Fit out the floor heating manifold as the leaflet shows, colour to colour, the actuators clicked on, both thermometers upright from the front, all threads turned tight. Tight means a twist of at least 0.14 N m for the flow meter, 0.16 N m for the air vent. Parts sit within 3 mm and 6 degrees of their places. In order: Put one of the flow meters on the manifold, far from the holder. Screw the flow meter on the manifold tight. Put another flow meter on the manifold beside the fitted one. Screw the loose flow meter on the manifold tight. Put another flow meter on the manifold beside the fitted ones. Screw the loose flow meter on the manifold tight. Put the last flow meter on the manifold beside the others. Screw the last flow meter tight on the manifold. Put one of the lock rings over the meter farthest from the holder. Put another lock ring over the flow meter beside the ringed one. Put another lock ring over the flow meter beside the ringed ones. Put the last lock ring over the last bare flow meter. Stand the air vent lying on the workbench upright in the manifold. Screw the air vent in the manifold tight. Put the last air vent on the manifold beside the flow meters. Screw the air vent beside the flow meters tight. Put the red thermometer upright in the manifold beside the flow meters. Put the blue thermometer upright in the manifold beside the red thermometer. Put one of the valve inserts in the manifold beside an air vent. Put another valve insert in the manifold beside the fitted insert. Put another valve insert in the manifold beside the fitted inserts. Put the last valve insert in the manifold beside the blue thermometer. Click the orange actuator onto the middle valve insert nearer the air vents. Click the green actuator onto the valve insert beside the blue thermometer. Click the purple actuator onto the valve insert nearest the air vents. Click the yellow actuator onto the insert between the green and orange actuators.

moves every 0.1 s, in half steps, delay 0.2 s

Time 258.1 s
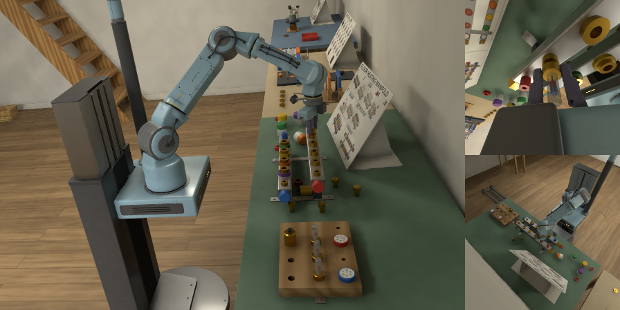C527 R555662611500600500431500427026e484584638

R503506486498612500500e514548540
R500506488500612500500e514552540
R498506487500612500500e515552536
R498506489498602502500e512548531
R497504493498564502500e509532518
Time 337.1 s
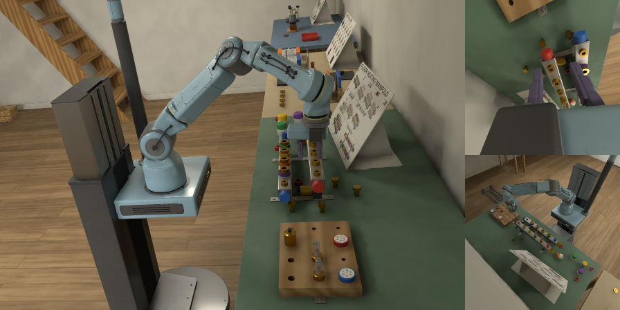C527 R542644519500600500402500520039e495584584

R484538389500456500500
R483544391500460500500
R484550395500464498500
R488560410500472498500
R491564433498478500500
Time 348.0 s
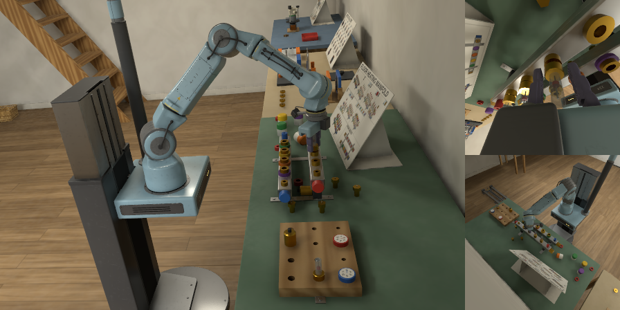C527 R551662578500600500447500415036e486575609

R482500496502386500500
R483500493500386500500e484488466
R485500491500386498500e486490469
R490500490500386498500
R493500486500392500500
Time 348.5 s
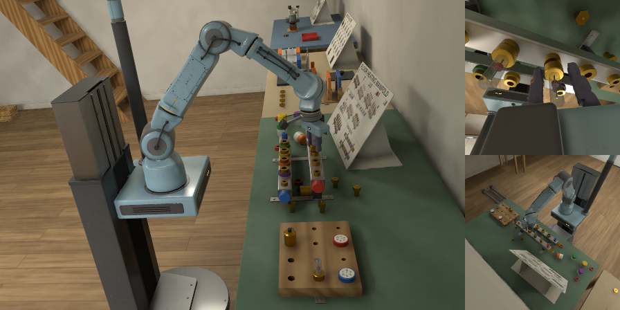C527 R547662578500600500551500414036e481570598

R495500485500390500500
R496500487502404498500
R502498492502442498500
R505500497500474500463
R504500499500490500500
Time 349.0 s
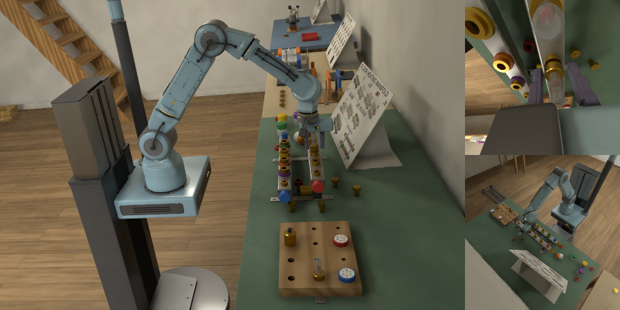C527 R545662575500600500600500499036e478568587

R500500500500498500500
R498500500
hold
hold
R498500502500518500500
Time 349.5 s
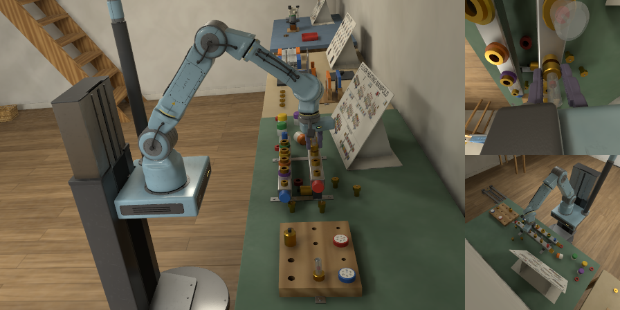C527 R546662574500600500599500512026e478568586

R499500506500562500500
R502502511500598502500
R504502511500612502500
R506502509500614502500e511506545
R509502508500614502500
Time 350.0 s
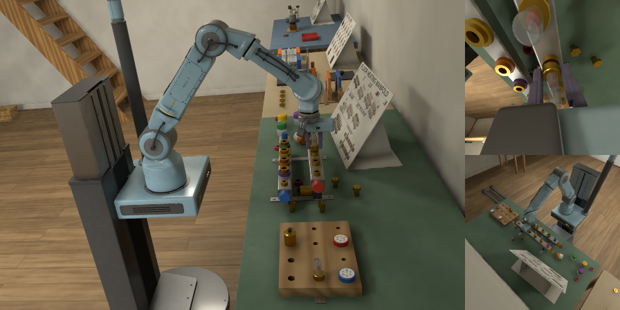C527 R546662576500600500596500472026e479569590

R509502506500610502500
R509502504500612502500
R512502502500612502500
R511502498500612502500
R511502496500612502500
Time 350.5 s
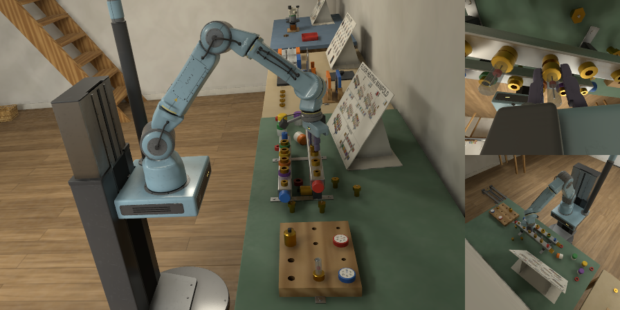C527 R549662578501600500521500402026e482571601

R509502494500612502500e522526543
R508502491502610502500
R506502491502610502500
R504502489500612502500
R502502488500612502500
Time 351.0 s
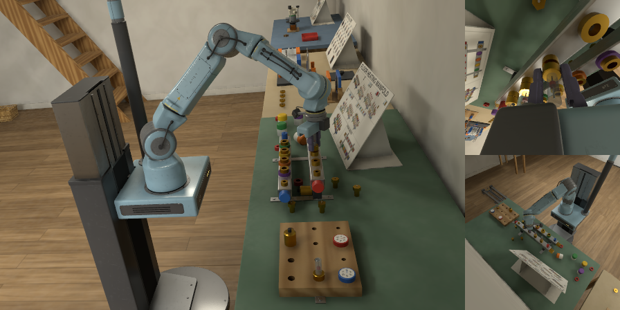C527 R552662577501600500425501434026e487576611

R500502488500612502500e523534539
R498502489500612502500e522536541
R496502489500612502500e521536539
R494502491500610502500e519538537
R491502492500610500500e519542537
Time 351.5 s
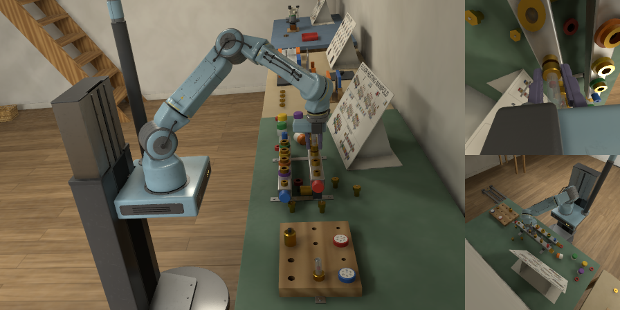C527 R552662573501600500406501534026e492584621

R491502494500610500500e519544538
R493502496500594500500e516538530
R496500499500548500500e509520514
R500500500500514500500
hold
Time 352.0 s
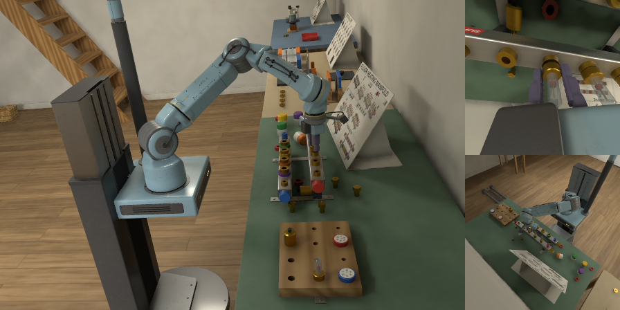C527 R550662571500600500478500598026e497595631

hold
R502500500500498500510
hold
hold
hold
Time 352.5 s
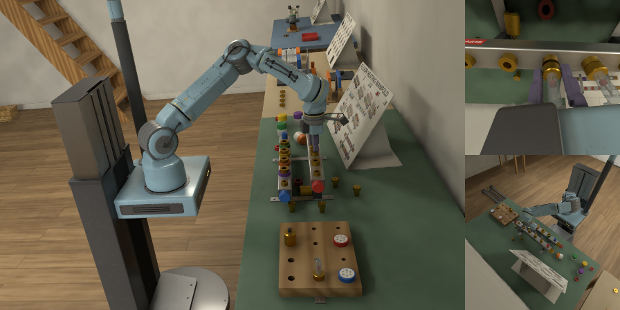C527 R550662571500600499485501599030e497595632

R502502500502492500500
R505500497502474500500
R507500497500448500500
R510500502500416500500
R513500507500392500500
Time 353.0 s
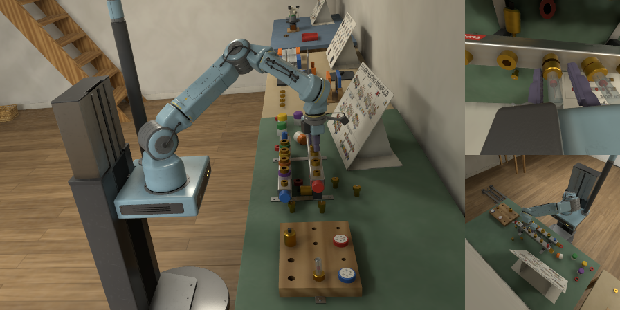C527 R550662571500600500476500597036e497594630

R512500511500386500500
R509500514500384500500e482466466
R505500517500386500500e482470468
R500500518502384500500e480470465
R497498516502386500500e480470465
